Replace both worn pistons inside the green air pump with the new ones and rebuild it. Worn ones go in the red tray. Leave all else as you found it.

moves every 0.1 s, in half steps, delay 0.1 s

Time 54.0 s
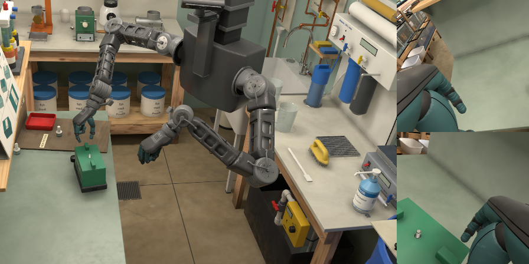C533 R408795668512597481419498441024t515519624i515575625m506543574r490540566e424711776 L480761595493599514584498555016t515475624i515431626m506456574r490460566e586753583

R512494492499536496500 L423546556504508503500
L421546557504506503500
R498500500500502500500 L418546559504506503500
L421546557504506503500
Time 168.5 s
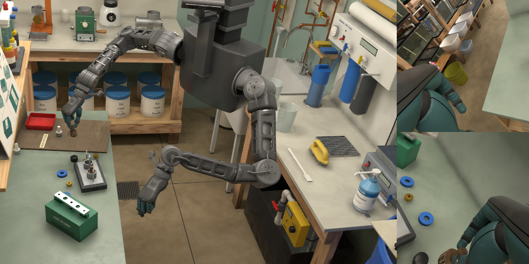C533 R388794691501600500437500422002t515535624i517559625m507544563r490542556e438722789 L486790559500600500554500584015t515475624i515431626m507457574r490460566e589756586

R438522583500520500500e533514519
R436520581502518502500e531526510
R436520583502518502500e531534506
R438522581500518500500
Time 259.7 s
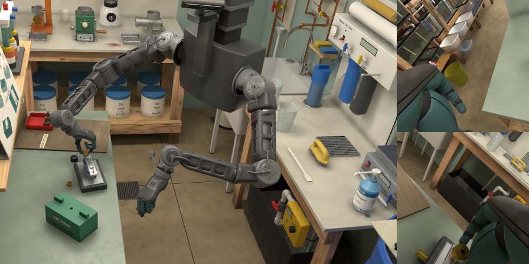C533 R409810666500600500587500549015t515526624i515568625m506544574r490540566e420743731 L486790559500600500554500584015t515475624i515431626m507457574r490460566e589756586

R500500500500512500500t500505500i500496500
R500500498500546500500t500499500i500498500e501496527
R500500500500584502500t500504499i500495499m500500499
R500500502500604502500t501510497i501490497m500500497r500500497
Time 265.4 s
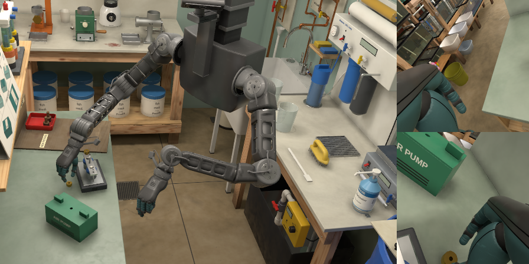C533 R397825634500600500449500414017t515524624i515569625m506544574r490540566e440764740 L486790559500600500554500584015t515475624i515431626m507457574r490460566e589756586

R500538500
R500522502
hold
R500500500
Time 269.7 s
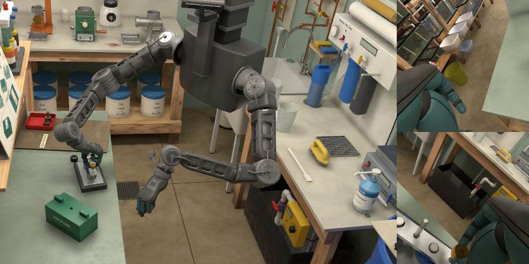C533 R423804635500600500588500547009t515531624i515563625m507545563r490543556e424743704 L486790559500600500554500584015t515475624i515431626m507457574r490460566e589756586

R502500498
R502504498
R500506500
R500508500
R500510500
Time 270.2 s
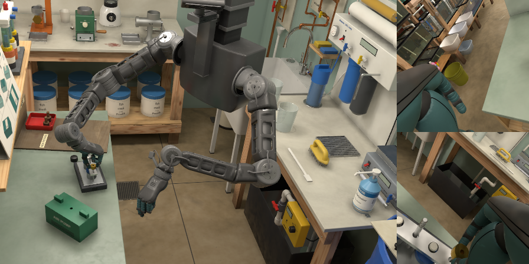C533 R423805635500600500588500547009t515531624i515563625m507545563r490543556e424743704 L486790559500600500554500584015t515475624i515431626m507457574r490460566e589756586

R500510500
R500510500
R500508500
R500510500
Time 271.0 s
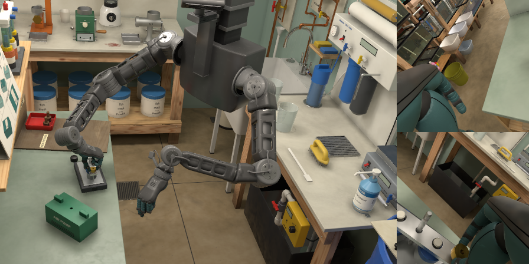C533 R423809635500600500588500547008t515531624i515563625m507545563r490543556e425744703 L486790559500600500554500584015t515475624i515431626m507457574r490460566e589756586

hold
R500502500500544500500
R500504500500586500500t501514496i502485496
R498502500498604500500i503486496
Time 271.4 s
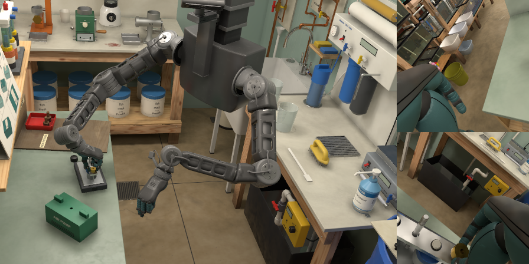C533 R423809635500600500596500527008t515531624i515563625m507545563r490543556e425745706 L486790559500600500554500584015t515475624i515431626m507457574r490460566e589756586

R498502500498606502500t501513496e494518597
R498504500500606500500i502486495
R498504500498606500500
R496502499498606500500
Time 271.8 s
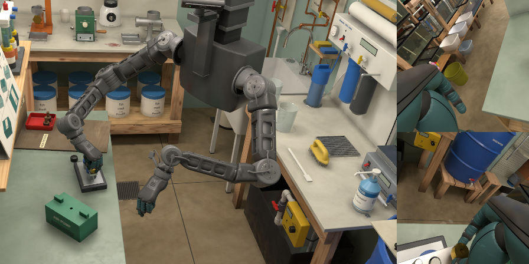C533 R423809635500600500588500453008t515531624i516563625m507545563r490543556e424749725 L486790559500600500554500584015t515475624i515431626m507457574r490460566e590756586

R496502499498606500500
R496502499498604502500e527516575
R498502498498600502500e558552555
R498502500498600500500t501513496i502488496e578570537
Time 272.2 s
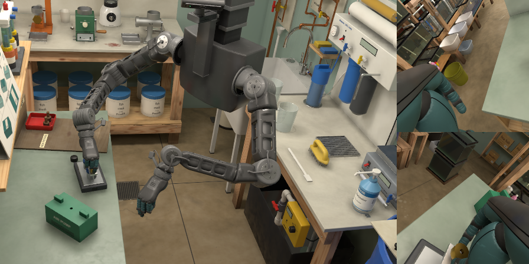C533 R423809635500600500531500405009t515530624i515563625m507545563r490543556e427752743 L486790559500600500554500584015t515475624i515431626m507457574r490460566e590756586

R496502501498602500500
R496502501500604502500e580562500
R496500501500604502500
R496500501500606502500
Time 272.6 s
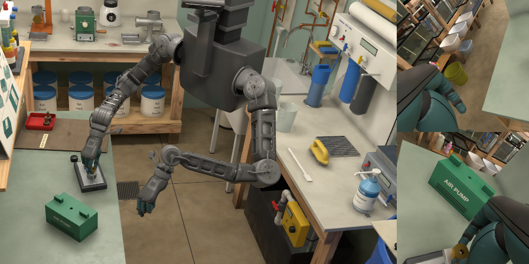C533 R423810635501600500459500409009t515530624i516563624m507545563r490543556e443765748 L486790559500600500554500584015t515475624i515431626m507457574r490460566e589756586

R496500501500608502500
R498500502500608502500
R498500502500604502500
R498500502502572502500
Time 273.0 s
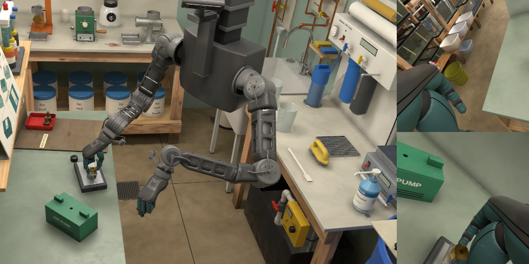C533 R423810635501600499411500455009t515530624i516562624m507545563r490543556e462777736 L486790559500600500554500584015t515475624i515431626m507457574r490460566e589756586

hold
R497500504502506502500
R498500502
hold
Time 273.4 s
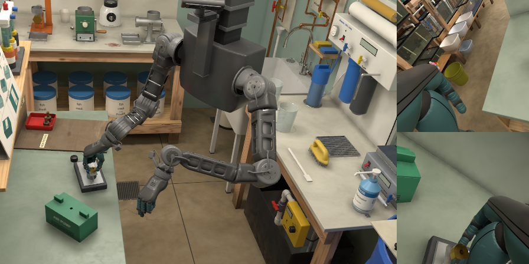C533 R423810635500600499401500486009t515530624i516562624m507545563r490543556e469780727 L486790559500600500554500584015t515475624i515431626m507457574r490460566e589756586

Rt502512497i501491498
R498500502500498500500t501505499i500496499
R498500502502492500500t500499500i500501500
R496502501502462500500t500498500i500502500e470490539
R498502502500422498500
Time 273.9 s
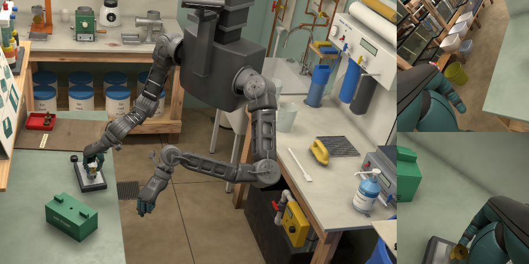C533 R423810635500600500402500481011t515528624i516564625m507545563r490543556e468780727 L486790559500600500554500584015t515475624i515431626m507457574r490460566e589756586

R500500502500400498500
R500498500500394500500i500499500
R500498498498394500500
R502498498498394498500
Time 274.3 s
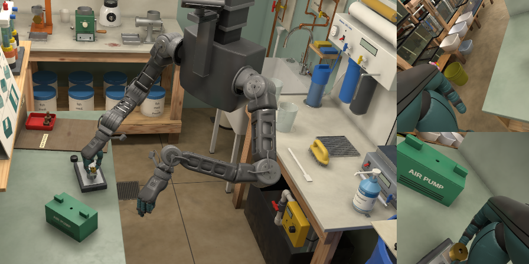C533 R422810635499600501438500422013t515527624i516565625m507545563r490543556e455773742 L486790559500600500554500584015t515475624i515431626m507457574r490460566e589756586

R502498500498394498500
R500498500498398498500
R500498500499400496500
R502498500501400496500i501498499e455470460
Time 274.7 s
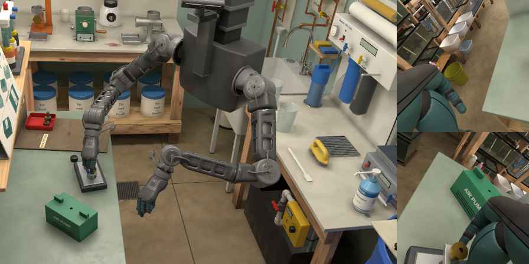C533 R422810635499600501508501400013t515527624i516566625m507545563r490543556e437760748 L486790559500600500554500584015t515475624i515431626m507457574r490460566e590756586

R502498502500398498500
R502500500498396498500i501497499
R500498500498396498500i501496499
R500498500500396498500i501495499
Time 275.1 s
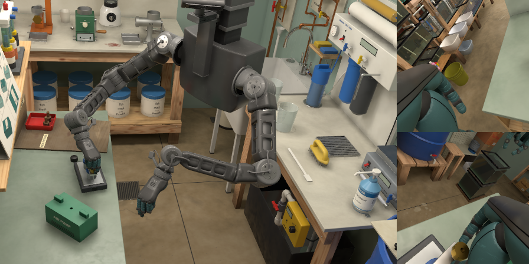C533 R423810635500600500575500433013t515527624i516566625m507545563r490543556e429755736 L486790559500600500554500584015t515475624i515431626m507457574r490460566e589756586

R500498500500396500500i500495499
R500498502500396500500
R497500504502396500500i500495499
R498500502502396500500
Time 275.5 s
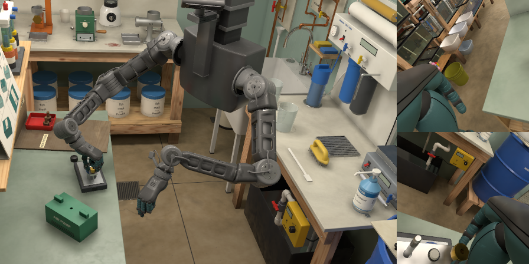C533 R423809635500600499600500505013t515527624i516565625m507545563r490543556e426751716 L486790559500600500554500584015t515475624i515431626m507457574r490460566e589756586

R498498500502422500500
R498498500502464500500
hold
hold
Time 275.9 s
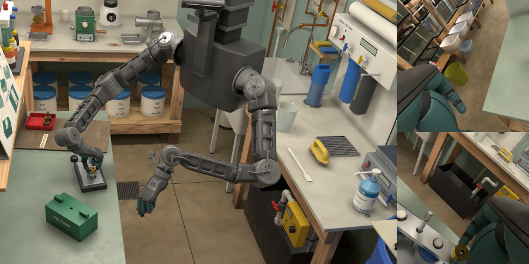C533 R423809635500600500588500548013t515527624i516564625m507545563r490543556e427747703 L486790559500600500554500584015t515475624i515431626m507457574r490460566e589756586

Ri500499500m500499503r500499502
R498500500500504502500t500504500i500502500m500499511r500497511
Ri500503500r500497510
R500502500498504500500t500504500i500502500
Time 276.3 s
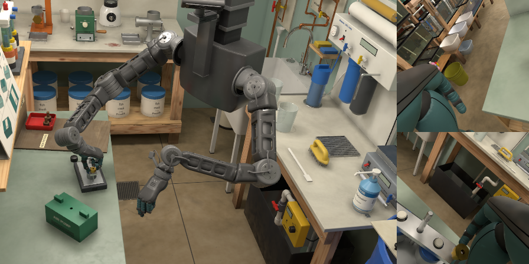C533 R423809635500600500588500547011t515529624i515566625m507543570r490541562e427747703 L486790559500600500554500584015t515475624i515431626m507457574r490460566e589756586

R500502500498512500500t500499500
R502502500500546500500t500504499i500495499r500500499
R502500500500582500500t501510497i501489498m500500497r500500497
R500500502500600500500t501513496i501487497
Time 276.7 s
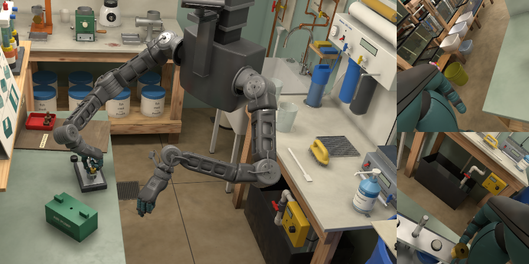C533 R423809635500600500597500525010t515530624i516566625m507544574r490540565e427748706 L486790559500600500554500584015t515475624i515431626m507457574r490460566e589756586

R500500500500604500500m500500497r500500497e501524594
R500500500500604500500t502513497m500500497r500500497
R500500500498604502500i502488497m500500497
R500500500498604502500m500500497r500500497
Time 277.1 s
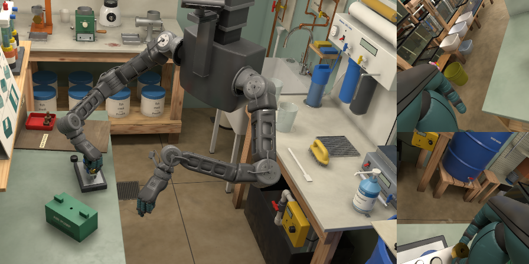C533 R423809635500600501587501451008t515532624i515565625m507544569r490540561e427754725 L486790559500600500554500584015t515475624i515431626m507457574r490460566e589756586

R500500498498604500500
R500500498498602500500m500500497r500501497
R500500498498598500500e546532552
R498500498498598502500
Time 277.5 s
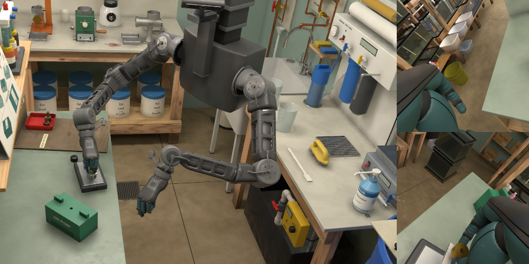C533 R423809635500600501529501404008t515531624i516565625m507544566r490541558e431756743 L486790559500600500554500584015t515475624i515431626m507457574r490460566e589756586

R500500498500600502500t501513496m500501497r500501499e569550514
R498500498500600502500
R498500498500602500500
R496500497500604502500r500501499
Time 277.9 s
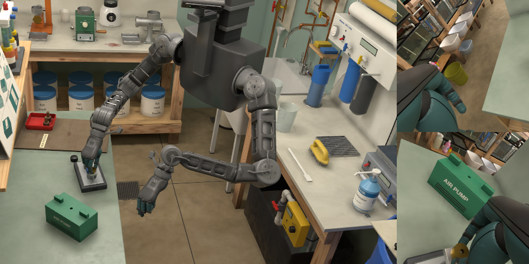C533 R423810635500600500458500409009t515531624i516564625m507545563r490542557e445767747 L486790559500600500554500584015t515475624i515431626m507457574r490460566e589756586

R496500497500606502500
R498500500502606502500
R498500500502602502500e559528410
R498500498502570502500
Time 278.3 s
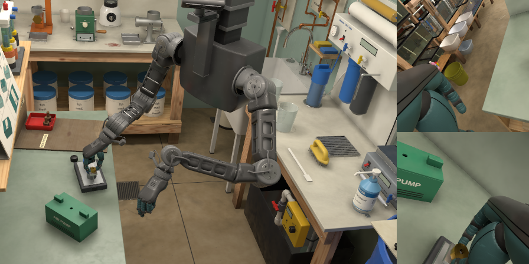C533 R423810635501600499406500465009t515530624i516564625m507545563r490543556e464778735 L486790559500600500554500584015t515475624i515431626m507457574r490460566e589756586

R498498500502528502500e504502472
hold
R498500500502500500500t503515496i501490497
Rt502512496i501492497
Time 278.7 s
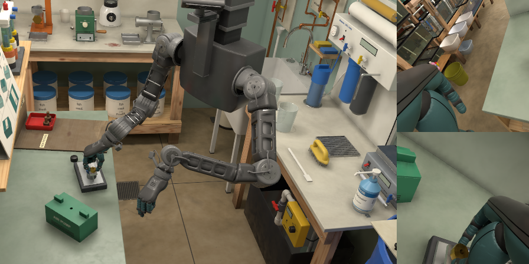C533 R423810635500600499401500486009t515530624i516563625m507545563r490543556e468780727 L486790559500600500554500584015t515475624i515431626m507457574r490460566e589756586

R498500500502498500500t501505499i500497499
R498500498502494500500t500499500i500501500
R498500498500462498500t499497500i500503500
R498500498500422498500
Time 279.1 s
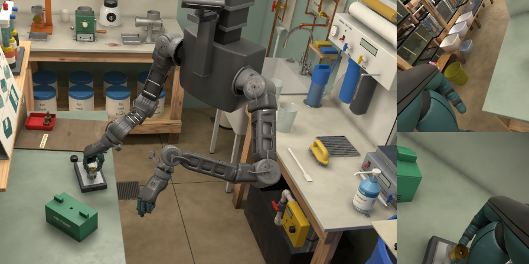C533 R423810634500600500402500482011t515528625i516565625m507545563r490543556e468779727 L486790559500600500554500584015t515475624i515431626m507457574r490460566e589756586

R500500502502400500500t500499500i500501500e427466585
R502500500500394500500i500499500
R500500500500394498500
R500500500500394498500
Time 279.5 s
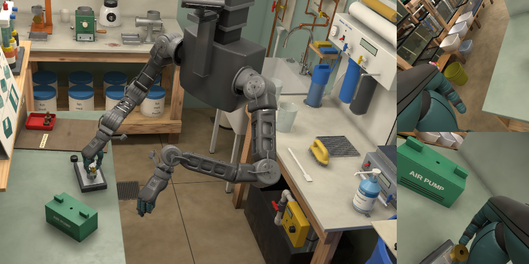C533 R423810635499600500438500422014t514526625i516566625m507545563r490543556e454773742 L486790559500600500554500584015t515475624i515431626m507457574r490460566e589756586

R500500500500396498500t500499500i500501501m500499504r500499503
R500500500501398496500m500498507r500499505
R498500502501400496500r500499505e441454480
R498500502498400498500i500501500m499500505r500499505
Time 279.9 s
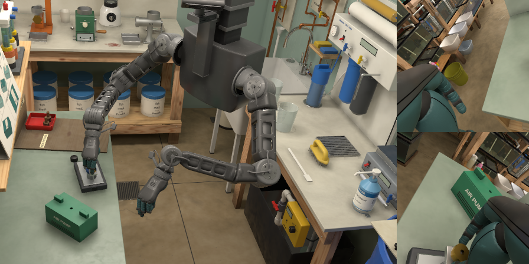C533 R423810635499600501499501400014t514526625i516567625m507544566r490542558e436760747 L486790559500600500554500584015t515475624i515431626m507457574r490460566e589756586

R500502500498398498500t501500500m499501503r500499504
R500500498500396498500m500500502r500499504
R500498498500396498500i499500500m500500502
R500498500500396498500m500500502
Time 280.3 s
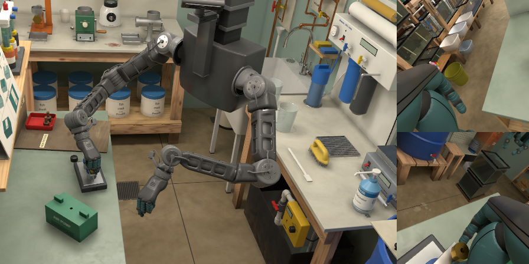C533 R423810635499600500575501434015t515526625i516568626m506543571r490540565e429755736 L486790559500600500554500584015t515475624i515431626m507457574r490460566e589756586

R500500502500396498500m500500502
R500500500500396500500m500500502
R500500500502396500500
R500500500502396500500
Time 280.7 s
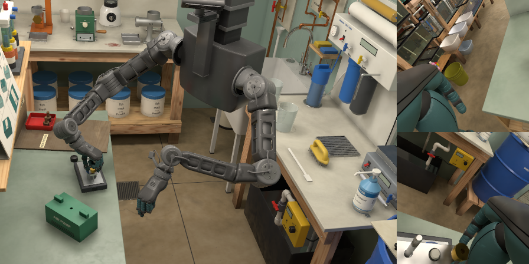C533 R423810635500600499600500504015t515526625i515568626m506543574r490540565e426751716 L486790559500600500554500584015t515475624i515431626m507457574r490460566e589756586

R498500500502422500500r500500501
R498500502502464502500
hold
hold
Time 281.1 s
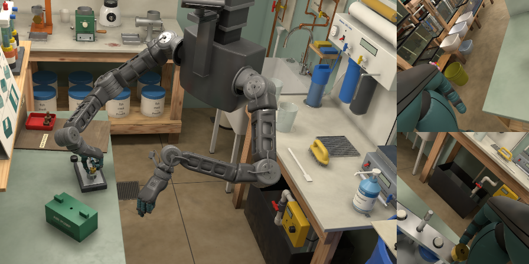C533 R423809635500600500588500547015t515526625i515568626m506543574r490540566e427747703 L486790559500600500554500584015t515475624i515431626m507457574r490460566e589756586

Rt500502500i500498500
R500502498500502500500t500506500i501494500
hold
R500500500500504500500t500505500i500499500
